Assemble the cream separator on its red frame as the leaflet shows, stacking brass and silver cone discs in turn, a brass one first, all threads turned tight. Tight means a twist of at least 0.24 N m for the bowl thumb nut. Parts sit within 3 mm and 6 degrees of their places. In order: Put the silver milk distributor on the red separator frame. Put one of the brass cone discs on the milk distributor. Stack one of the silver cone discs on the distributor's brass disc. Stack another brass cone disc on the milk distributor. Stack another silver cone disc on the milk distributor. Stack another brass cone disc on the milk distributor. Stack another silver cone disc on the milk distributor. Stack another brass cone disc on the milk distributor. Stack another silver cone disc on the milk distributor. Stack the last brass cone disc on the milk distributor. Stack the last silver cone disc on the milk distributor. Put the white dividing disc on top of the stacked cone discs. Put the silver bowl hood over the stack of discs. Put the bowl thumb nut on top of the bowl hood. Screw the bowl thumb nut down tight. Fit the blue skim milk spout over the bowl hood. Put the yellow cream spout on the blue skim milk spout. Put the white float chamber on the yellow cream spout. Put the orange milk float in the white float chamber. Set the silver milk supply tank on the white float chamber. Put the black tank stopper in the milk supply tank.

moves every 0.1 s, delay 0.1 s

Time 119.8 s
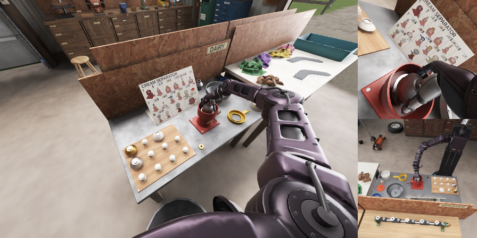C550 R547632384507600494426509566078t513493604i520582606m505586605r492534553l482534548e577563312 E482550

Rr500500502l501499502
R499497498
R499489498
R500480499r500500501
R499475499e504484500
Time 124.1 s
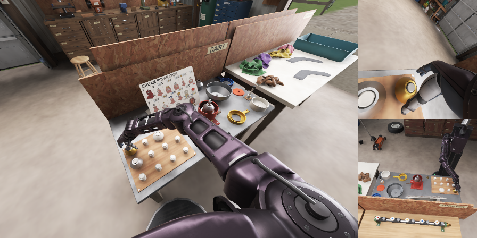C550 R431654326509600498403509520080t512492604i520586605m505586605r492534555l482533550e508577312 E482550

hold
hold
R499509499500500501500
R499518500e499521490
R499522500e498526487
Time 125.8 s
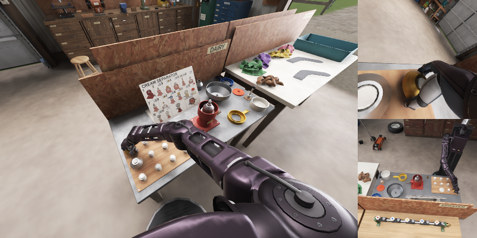C550 R431667327508600498402508520060t512502604i520577605m505572605r492534555l482533550e506590305 E482550

Rt501512501i500496501m500502500r500500497l500500498
Rt501513500i500493500m500499500
Rt501514500i499490500m500496500l501500498
Rm500495500r500500498l501500498
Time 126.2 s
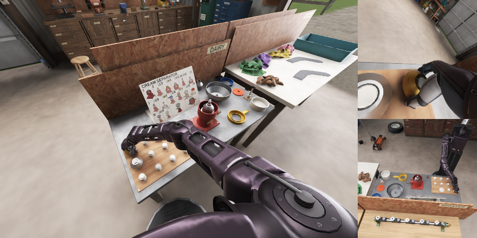C550 R431667327508600498402508520058t513504605i520577605m505574605r492534553l482533548e506590305 E482550

Rr500500498
Rm500499500r500500498l500500498
hold
R500498499r500500498l500500498
R499492499
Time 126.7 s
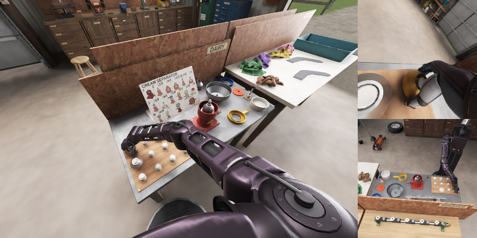C550 R431667326508600498402508520056t513504605i520576605m505571605r492534550l482533545e506590305 E482550

R499484500e508496506
R500478500r499501498l500501499
R502476500500501500500
R508469503500502500500
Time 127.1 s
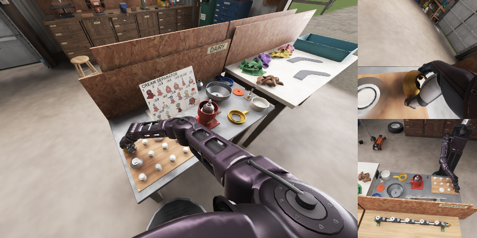C550 R431660327508600498402508521056t512504605i520576605m505571605r492534548l482533544e509588308 E482550

R517463507500504500500
R528461512500505500500
R536464516499506500500
R540468519499506500500
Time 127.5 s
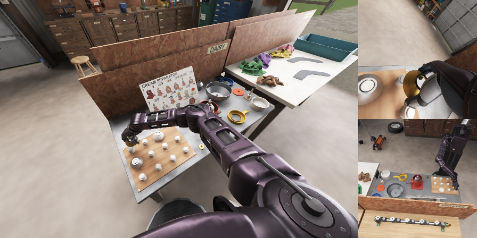C550 R440645331508600498404508527056t512504605i520576605m505571605r491535548l482534544e520580316 E482550

R543472520499505499500e542479512
R545475520499505499500e541479509
R545477520500506499500
R546478521500506500500
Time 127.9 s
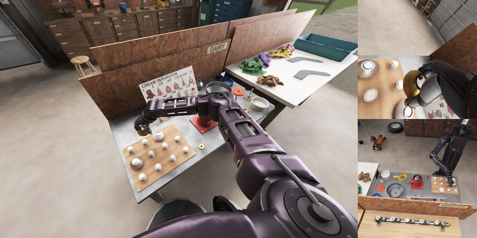C550 R458633340508600497407508535056t512504605i520576605m505571605r491535548l482534544e538571321 E482550

R546480522500505500500
R547481522499505499500t502514500r500501499l500501499
R547482521499506499500
R546484521500506500500e534487492
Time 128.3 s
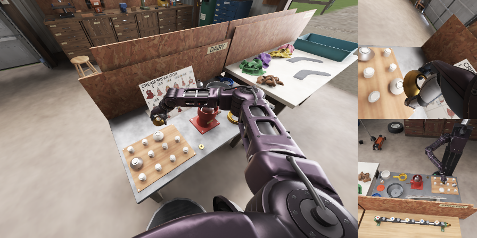C550 R481623351507600496410508543056t513505605i520576605m505571605r491535547l482535543e560565319 E482550

R547485522500506499500e531488491
R547485523500505499500e530490489
R548486523500505500500e527492489
R548488522500506500500
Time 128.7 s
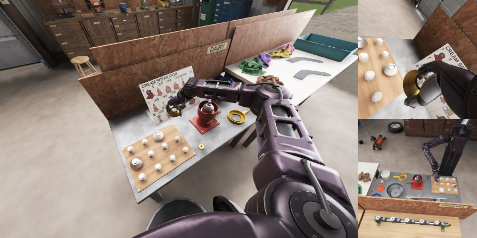C550 R502618361507600495414508550056t513505605i520576605m505571605r491536547l482535543e573560315 E482550

R548489522500506499500
R547490522500506499500
R548490522500506500500
R548492522500505500500
